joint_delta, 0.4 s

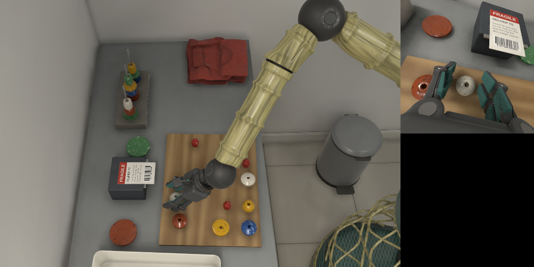R joints 119 7 44 95 -108 -42 96, 875 79 43, 61 4 -79, 8 -100 1, 58. Torso joints 584. Base. Camera 688 596 1234, 10 -54 -84, -98 -18 -1

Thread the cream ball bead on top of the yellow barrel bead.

R499499500500498500502475 B500500500
